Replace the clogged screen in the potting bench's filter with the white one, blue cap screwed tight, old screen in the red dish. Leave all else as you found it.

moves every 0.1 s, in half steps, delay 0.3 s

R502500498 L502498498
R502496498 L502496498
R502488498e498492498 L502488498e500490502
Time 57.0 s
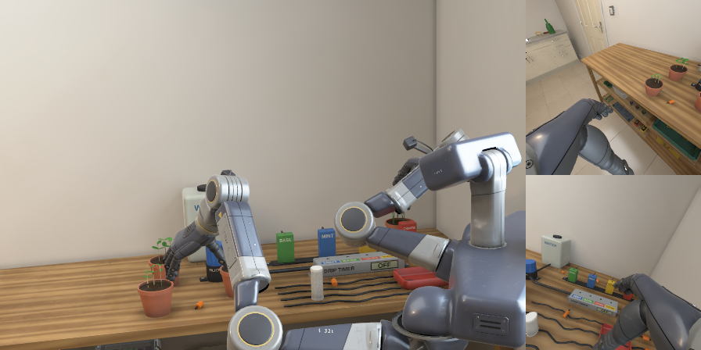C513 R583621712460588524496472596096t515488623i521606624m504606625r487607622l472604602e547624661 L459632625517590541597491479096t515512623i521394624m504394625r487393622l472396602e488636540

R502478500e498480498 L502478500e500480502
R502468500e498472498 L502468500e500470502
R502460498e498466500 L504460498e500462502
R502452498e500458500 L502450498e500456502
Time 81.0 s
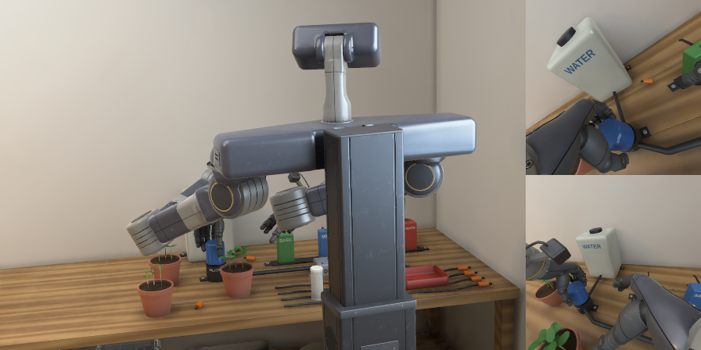C513 R496656756430570488483500599096t515488623i523606624m506606625r491540566l479539559e511614665 L457668762502599490521490403062t515492624i521414626m504414625r488414622l472412609e426626674

L502496498502592500500
L502498496500594500500
L502498496500598500500
L502498496500604500500
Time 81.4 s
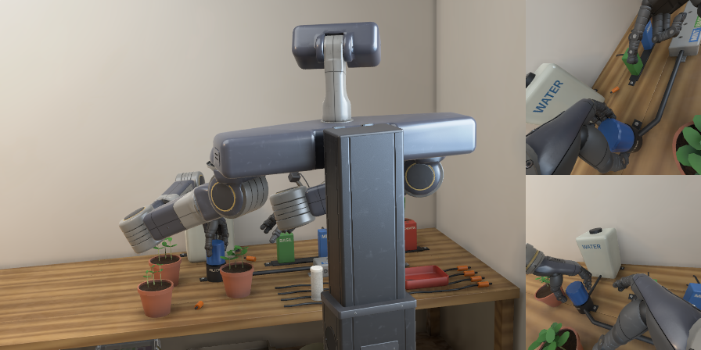C513 R496656756429570488483500599096t515488623i523606624m506606625r491540566l479539559e511614665 L456668762495600492451491413062t515492624i521414626m504414625r488414622l472412609e422623671

L500498496500608500500
L502496496502598500500
L502496496502582500500
L500498496500552500500
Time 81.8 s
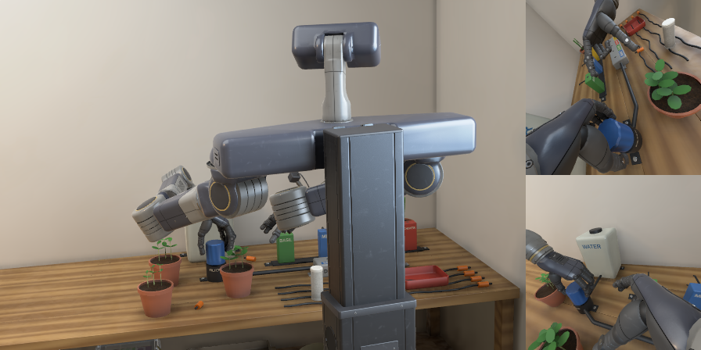C513 R496656756430570488483500599096t515488623i523606624m506606625r491540566l479539559e511614665 L456668762491600497405491471062t515492624i521414626m504414625r488414622l472412609e429620681

L500498496500520500500
hold
hold
hold
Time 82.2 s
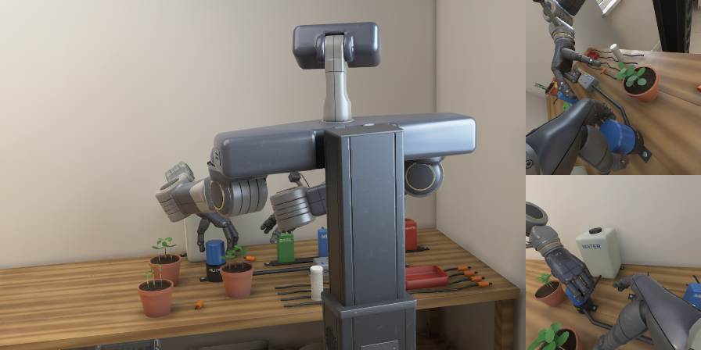C513 R496656756429570488483500599096t515488623i523606624m506606625r491540566l479539559e511614665 L456668762492600502403492522062t515492624i521414626m504414625r488414622l472412609e441612695

L504498498500500502500
L504498498500498502500t500494500i500505500m500506500r500506500l500506500
L502498498500494500500t500498500i500503500m500504500
L502500498500490500500t501485499i499507500m500504500r500505500l500505500e494498498
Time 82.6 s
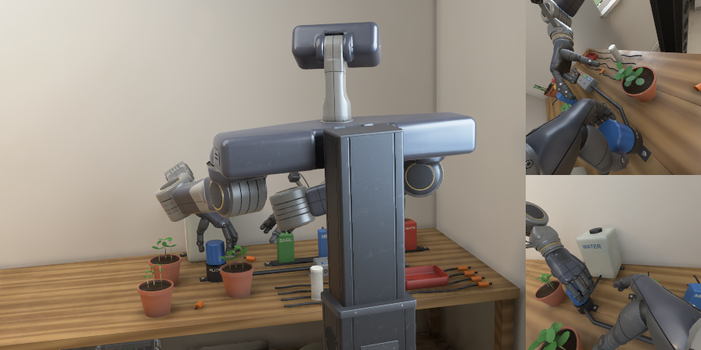C513 R496656756429570488483500599096t515488623i523606624m506606625r491540566l479539559e511614665 L456668762492600502403492522062t515492624i521414626m504414625r488414622l472412609e441612695

L502500496500488500500t500496500i500504500m500504500r500504500l500502500e488498493
L504496496500486500500t500501500i500505500m500505500r500505500l500504500
L506496498502478500500t501494500m500502500r500505500l500505500
L504498498502466500500t502474495i499512498m500505499
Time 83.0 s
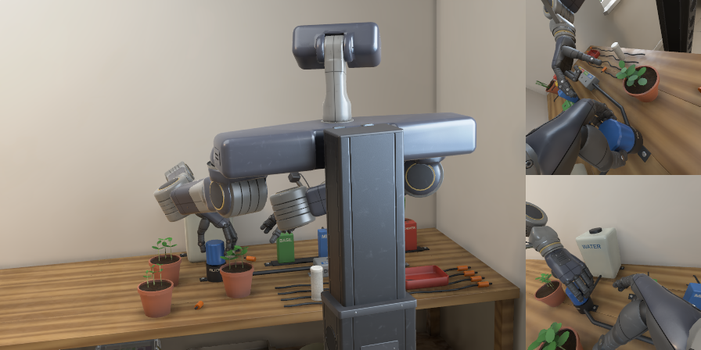C513 R496656756429570488483500599096t515488623i523606624m506606625r491540566l479539559e511614665 L456668762491600501402491517051t515486624i521420626m504419625r488420622l472418609e440612695

L502498498500446500500t504457487i499519496m500509498
L504498500500426500500t505454484i499523495m500511497
L506498500500410500500t505457485i499524494m500514497r500501500l500501500e455532436
L506498502500402502500t504463488i499523495m500513497r500503500l500503500
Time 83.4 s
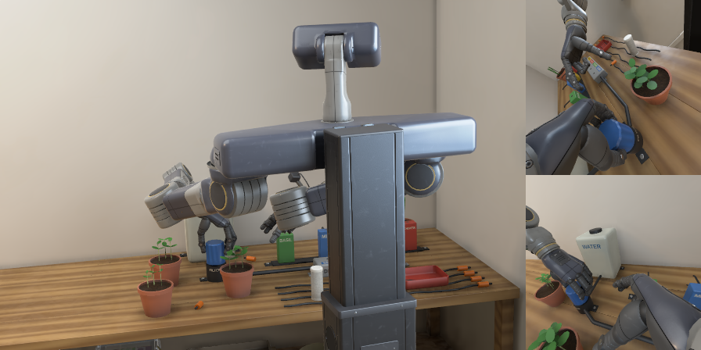C513 R496656756429570488483500599096t515488623i523606624m506606625r491540566l479539559e511614665 L456668762491600500401491495048t514484624i521422626m504421625r488425622l472423609e435614690

L506498502500402502500t503468491i499519496m500512497
L506498502502404500500t502475494i499516497m500509498
L504498504500406500500t502480496i499512498m500507499
L502498504500406500500t502484497i499510499m500506499
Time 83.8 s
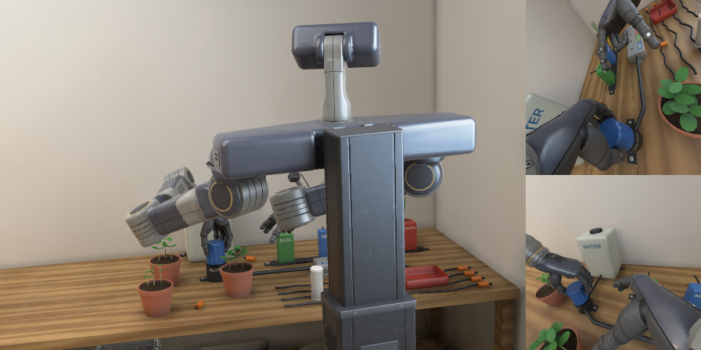C513 R496656755429570488483500599096t515488623i523606624m506606625r491540566l479539559e511614665 L456668762493600494427490433047t515483624i521421626m504420625r488427622l472425609e425621676

L502498504500404500500t501487498i500508499m500505499
L500498502500402500500
L500498502500398500500t501480497i499511499m501506499
L498498502500392500500t502473494i499514497m501508498e540498556
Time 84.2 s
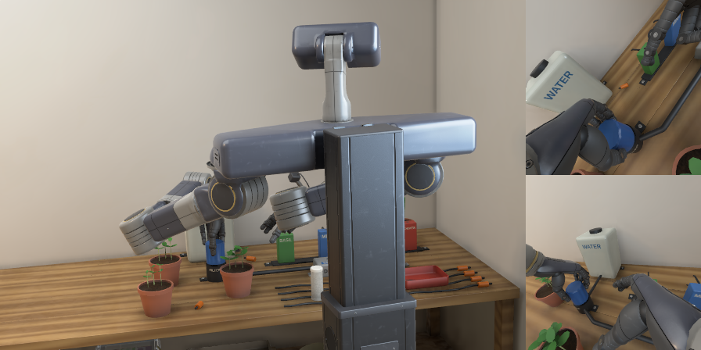C513 R496656756429570488483500599096t515488623i523606624m506606625r491540566l479539559e511614665 L457668763499600492490491401048t515484624i521422626m504421625r488428622l472426609e422624670

L498498502498388502500t503471493i499515497m500509498
L496498500498386502500m500509498
L496498498500386502500t504472494e569488569
L496498498498386502500t504473494
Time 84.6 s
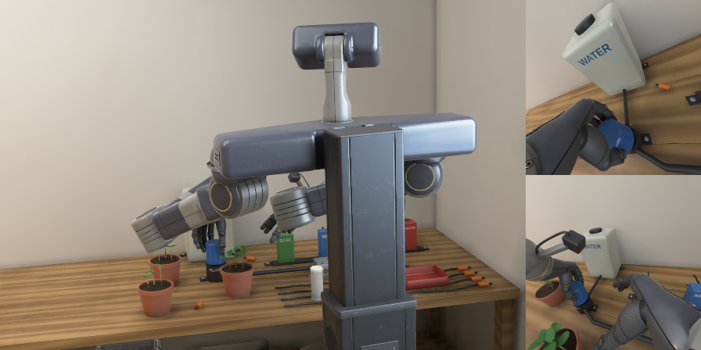C513 R496656756430570488483500599096t515488623i523606624m506606625r491540566l479539559e511614665 L457667764506600494563492423047t514484624i521422625m504421625r488428622l472426609e428626677

L496498496498386500500
L496498494498386500500t504475495i499513498m501507499
L498498494498388500500e580462554
L498498492498402500500t504476495i500512498
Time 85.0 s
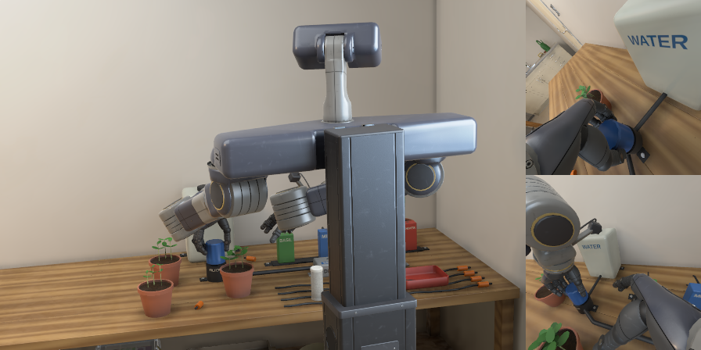C513 R496656756429570488483500599096t515488623i523606624m506606625r491540566l479539559e511614665 L456667764508600501600492498047t514484624i521423625m504421625r488428622l472426609e443624692

L500498492498424500500t504477495r500502499
L502498494498456500500
L502498494t505477495
Lt505476495i499513498m500508498
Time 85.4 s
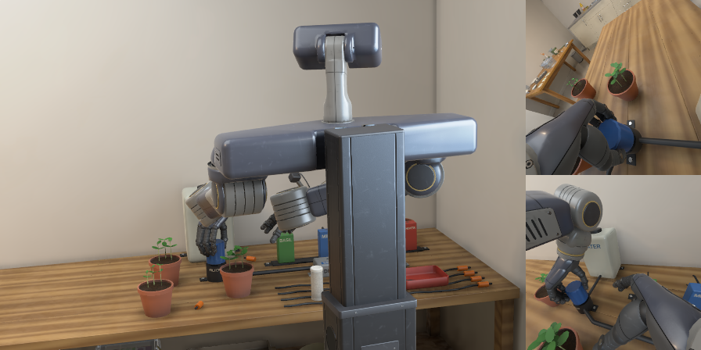C513 R496656756429570488483500599096t515488623i523606624m506606625r491540566l479539559e511614665 L455667764506600506573491568047t513484624i521422625m504421625r488428622l472426609e459618702

hold
Lt503481497i499510499m500506499r500501500
L500498494500504498500t501493500i500504500m500502500
L500498494500510498500t500501500i500499500m500499500r500499500l500499500
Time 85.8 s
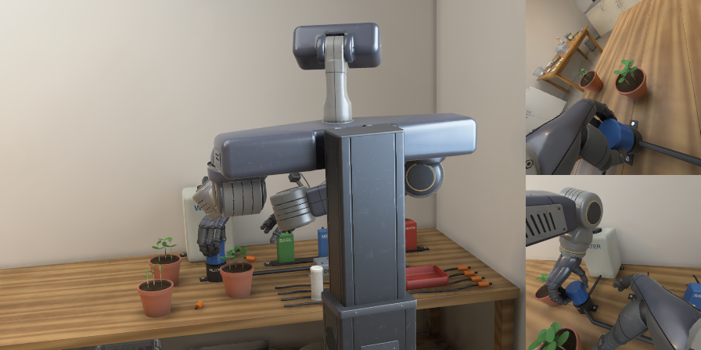C513 R496656756429570488483500599096t515488623i523606624m506606625r491540566l479539559e511614665 L455667764504600507564492577047t514484624i521422625m504421625r487429621l472426609e463615704

L502498496498518498500t500502500i500498500m501498500r500497500l500497500
L502500496498528498500t500502500i500497500m501496500r500496500l500496500
L502500496498548500500t500503500i500496500m500495500r500495500l500495500
L504498496498570500500t500507500i500495500m500495500r500488500l501491500e453522474
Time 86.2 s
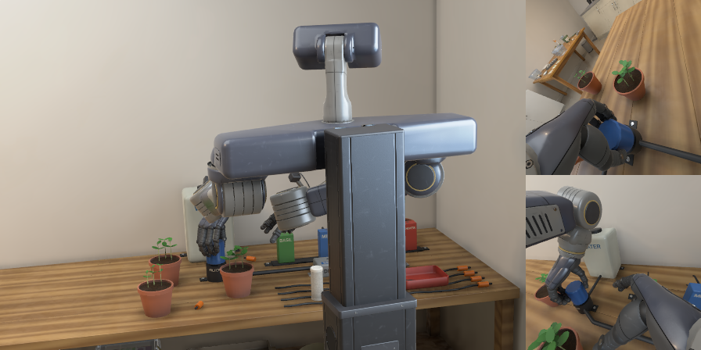C513 R496656756429570488483500599096t515488623i523606624m506606625r491540566l479539559e511614665 L455667764505600507568491573051t514486625i521421626m504420625r487428621l472426609e462616703

L504498498500592498500m500498500l501492500
L504500498500608498500t500503500
L506500498500612500500l500497500e428518449
L508498500500612500500t500499500
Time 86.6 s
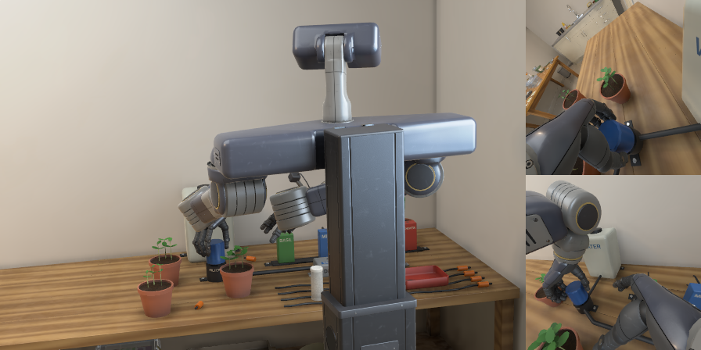C513 R496656756429570488483500599096t515488623i523606624m506606625r491540566l479539559e511614665 L455667764508600503593492537061t515491625i521416626m504414625r487418621l472417610e454620699

L506498500498614500500e433506439
L506498498500614500500
L506498496500614500500e445502438
L506498496500612500500
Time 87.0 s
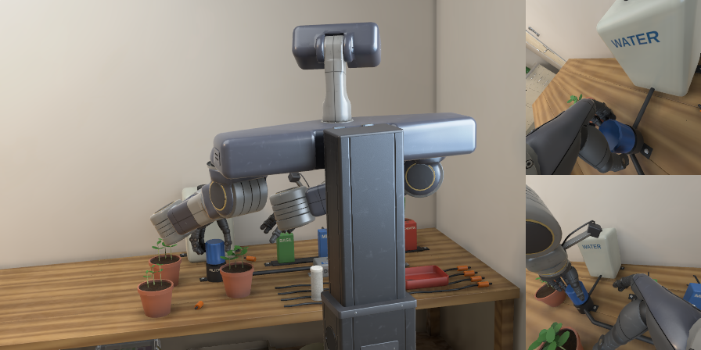C513 R496656756429570488483500599096t515488623i523606624m506606625r491540566l479539559e511614665 L456668764508600496588491453063t515493625i521415626m505414625r487414621l473412609e438625687

L504496498500604500500e464484462
L504496498500594498500
L504496498500590498500e486486489
L502496498500590498500
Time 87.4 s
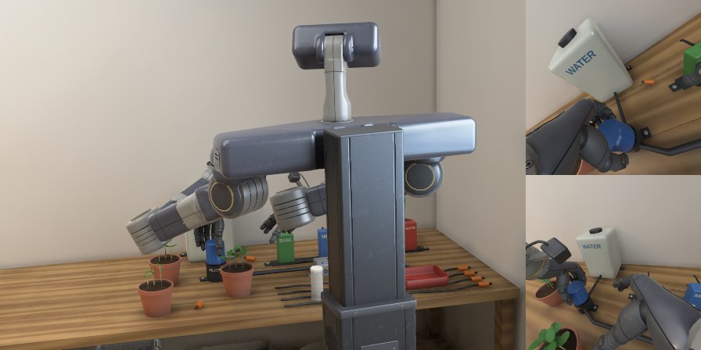C513 R496656756429570488483500599096t515488623i523606624m506606625r491540566l479539559e511614665 L456668763501600491521491403063t515492625i521415626m505414625r487414621l473412610e426626674

L502496498500592500500
L502498498500594500500
L502498496500594500500
L502498496500598500500
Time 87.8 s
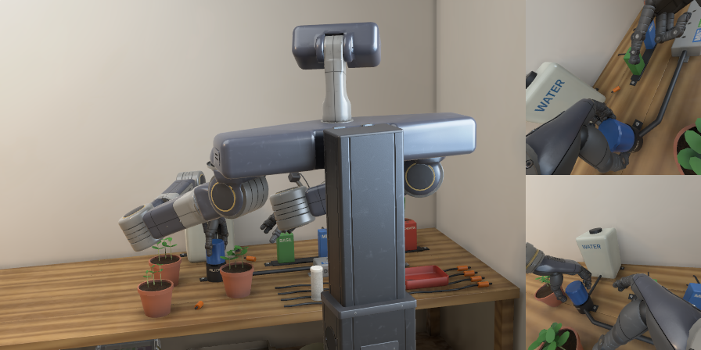C513 R496656756429570488483500599096t515488623i523606624m506606625r491540566l479539559e511614665 L456667762495600491454490412063t515492625i521415626m505414625r487414621l473412610e422622671

L502498496500606500500e551458576
L502498496500600500500
L500496496502586500500
L502498496502560500500
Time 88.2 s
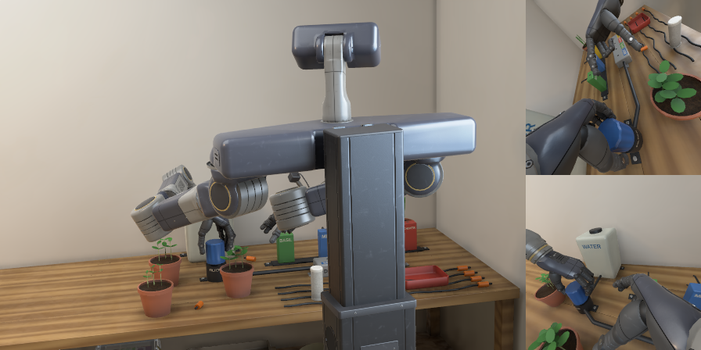C513 R496656756429570488483500599096t515488623i523606624m506606625r491540566l479539559e511614665 L456668762491600496406490467063t515492625i521415626m505414625r487414621l473412610e428620681

L502498496500526500500
L500498496
hold
hold
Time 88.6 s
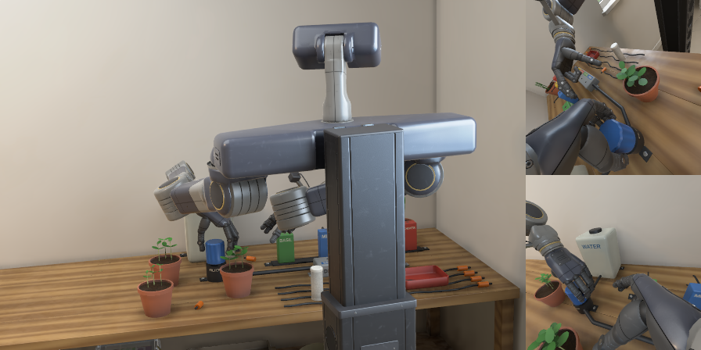C513 R496656756429570488483500599096t515488623i523606624m506606625r491540566l479539559e511614665 L456667762491600502403491522063t515492625i521415626m505414625r487414621l473412610e440611695

hold
hold
L504500498
hold
hold
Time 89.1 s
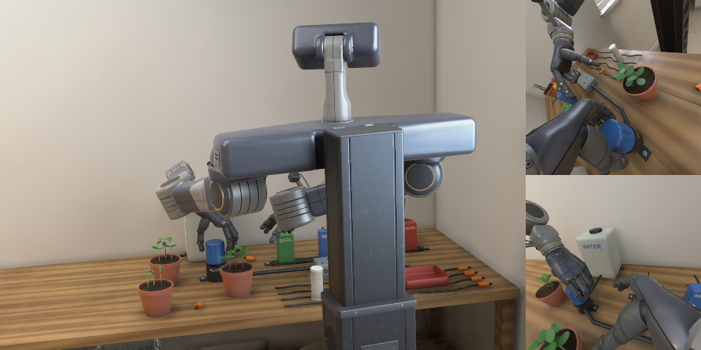C513 R496656756429570488483500599096t515488623i523606624m506606625r491540566l479539559e511614665 L456667762491600502403491522063t515492625i521415626m505414625r487414621l473412610e441611696

L502498498
hold
Lt500497500i500504500m499504500r500505500l500503500
L504498496500496500500t500489500i500510500m499511500l500510500
L504498496500492500500t501489500i500505500m500503500r500505500l500505499
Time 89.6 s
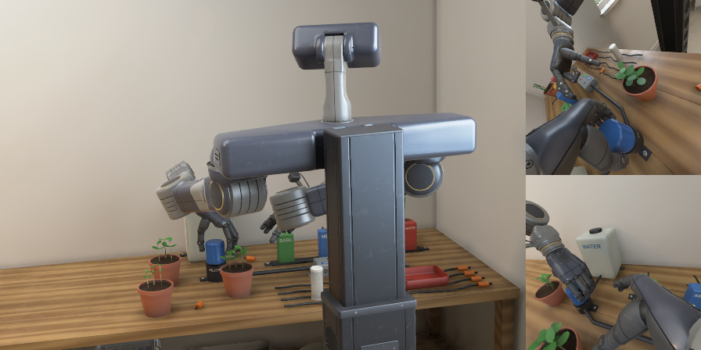C513 R496656756429570488483500599096t515488623i523606624m506606625r491540566l479539559e511614665 L456668762491600502403491522063t515492625i521415626m505414625r487414621l473412610e442611696

L502498498500488500500t500499500m500502500l500499499
L502498498500486500500t501495499i500504499m500503499r500508500l500505500
L504498498502480502500t502477496i500515498m500509498
L504498498500470502500t504460488i499523495m500513497
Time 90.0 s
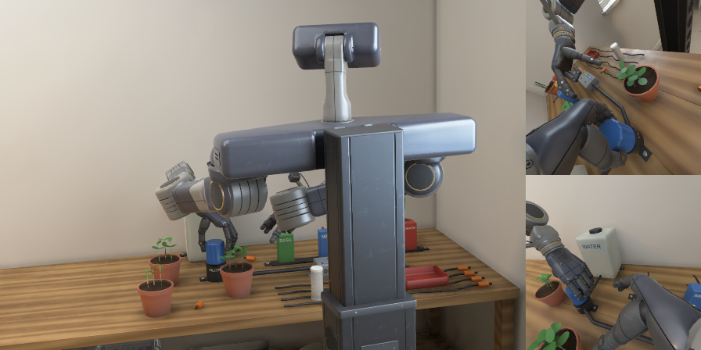C513 R496656756429570488483500599096t515488623i523606624m506606625r491540566l479539559e511614665 L456667762491600501402491519050t514487625i521421626m504421626r487419621l473420609e441611695

L504498498500450500500t505455485i499525494m501513497e462516462
L504498498502428500500i499526494m501514497r500501500l500501500
L504498500502412500500t504460487i499525494r500503500l500503500
L504498500500404500500t504467491i498521496m501512498
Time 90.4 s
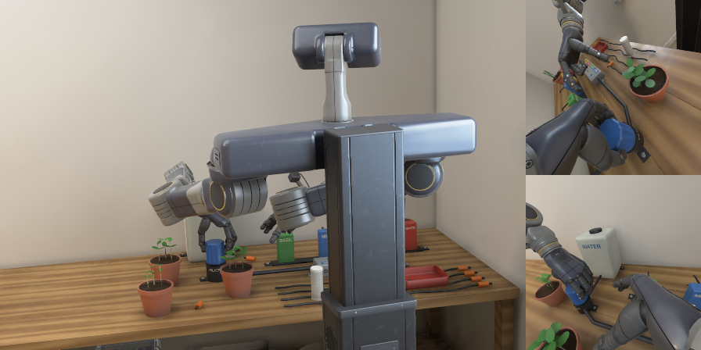C513 R496656756429570488483500599096t515488623i523606624m506606625r491540566l479539559e511614665 L456668763490600500401490503047t514485624i522422625m504423625r487427621l473425609e436614691

L504498500500402500500t503475494i498516497m500510498e466518446
L504498500500404500500t503483497i498512498m500508498e478514459
L504498502500406500500t502489499i499509499m500506499
L502498502500408500500t502491499i499508499m501505499
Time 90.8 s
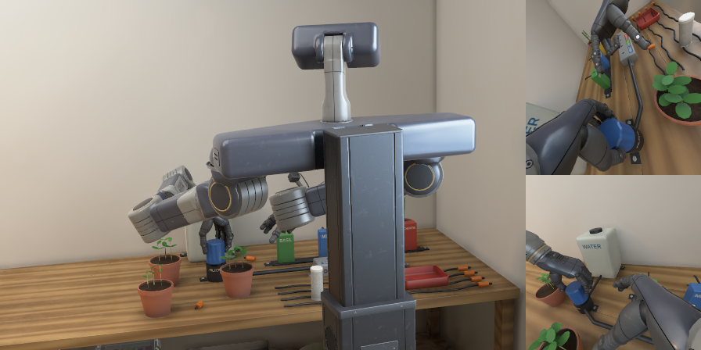C513 R496656756429570488483500599096t515488623i523606624m506606625r491540566l479539559e511614665 L456667763492600495418491443047t514484624i522422625m504422625r487429621l473427609e426621677

L502498500500410500500t502489499i499508499
L502498498500406500500t502483498i499510499m501505499
L502498500500402500500t503476496i499514498m500508499
L500498500498398500500t504473494i499516497m500509498e532498547
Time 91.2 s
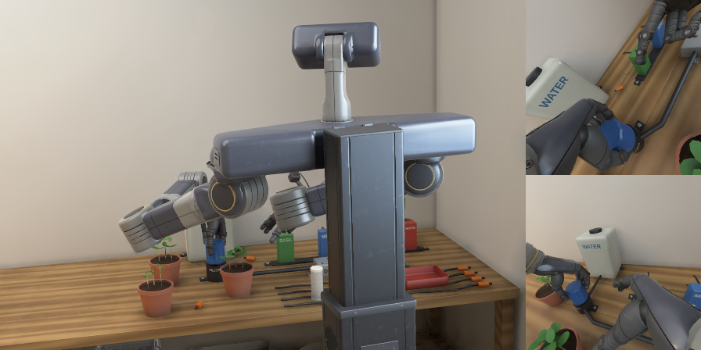C513 R496656756429570488483500599096t515488623i523606624m506606625r491540566l479539559e511614665 L456667763497600492476491403048t514486624i521422625m503423625r487430621l473428610e422623671

L500498500498392500500t504472494i499517497m501510498r500501500l500501500
L500498500500388500500t503474495i499516497m501509498e557496567
L500498498500386500500t503476495i499515497
L498498498498386500500t503477496i499514498m501508498e573490567
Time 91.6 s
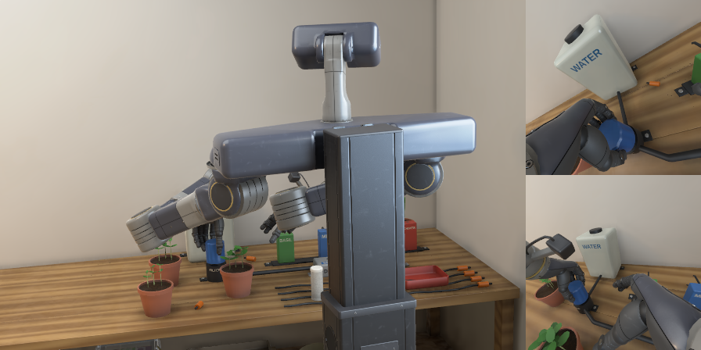C513 R496656756430570488483500599096t515488623i523606624m506606625r491540566l479539559e511614665 L456667763505600492548491413047t514486624i521422625m503423626r487430621l473428610e426624676

L500498498498386500500t503479496i499513498
L500498496498386500500i499512498
L500498496498386500500t505480497m501507498e582468556
L502498496498398500500i499511498
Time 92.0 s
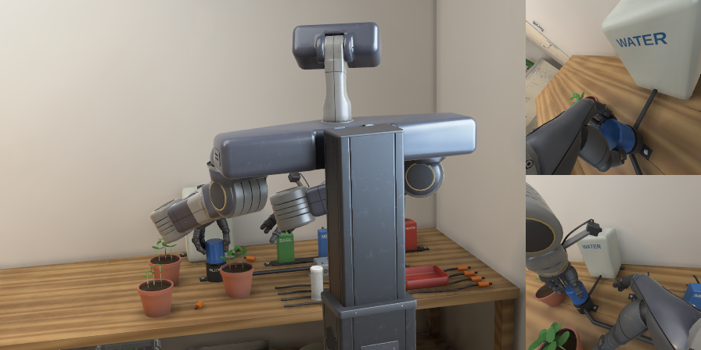C513 R496656756429570488483500599096t515488623i523606624m506606625r491540566l479539559e511614665 L456667763509600499597491479048t514486624i521423625m504423625r487431621l472429610e440623690

L504498496498414500500
L504498496500442498500t506479496i500512498
L504498496500476498500t506477496i500514498m501509498
L502498496t505476496i499515498
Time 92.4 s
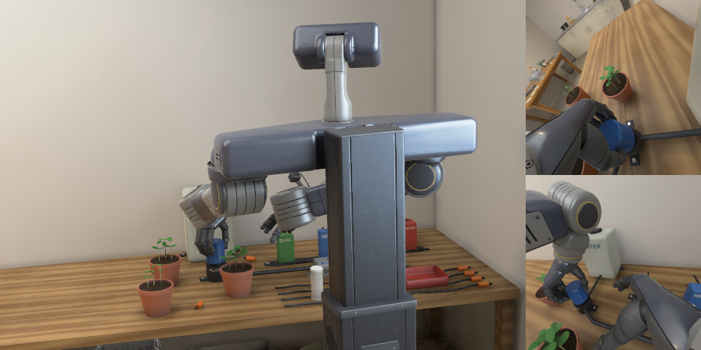C513 R496656756429570488483500599096t515488623i523606624m506606625r491540566l479539559e511614665 L455667763506600506581491558048t513486624i521423625m504423625r487431621l472429610e456618701

hold
L502498498500500500500
hold
hold
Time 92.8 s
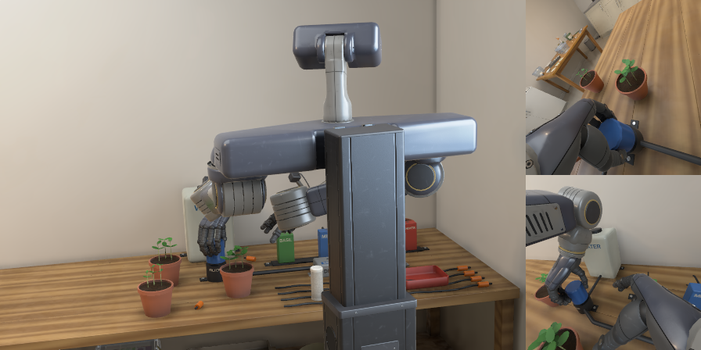C513 R496656756429570488483500599096t515488623i523606624m506606625r491540566l479539559e511614665 L455667763505600507564491576047t514485624i521422626m504423625r487431621l472429610e462615704

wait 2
L500498498500504498500t502487498i500509499m500505499
L500498498498510498500t500499500i500501500m500501500
L500498498498518498500t500501500i500499500m500499500r500498500l500498500
L502498498500528498500t500502500i500497500m501497500r500497500l500497500
